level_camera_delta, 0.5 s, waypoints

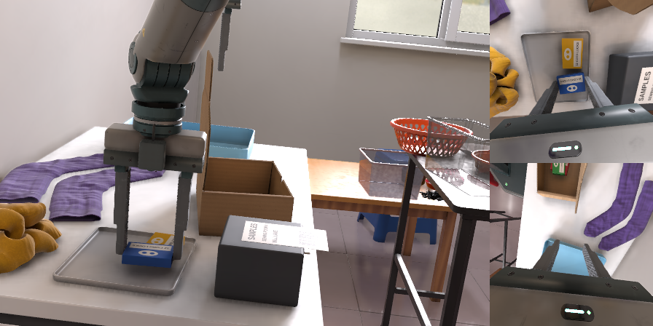R -75 130 1298, 0 100 0, -100 0 -10, 60. L -101 337 789, -1 100 0, 100 1 0, 67. Camera 374, 2 25 97, 100 -9 0

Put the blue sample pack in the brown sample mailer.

R500500500500500500500 L541428523500472500499
